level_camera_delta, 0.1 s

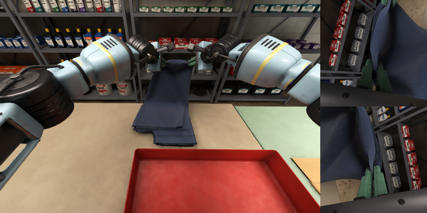R 151 230 607, -31 54 78, 0 -83 56, 5. L 15 232 609, 39 52 76, 2 82 -57, 8. Base. Head 0 40. Camera 1350, 0 64 77, 100 0 0

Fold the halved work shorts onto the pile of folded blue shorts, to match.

R505519499499498502495 L503517497499498503497 B500500500
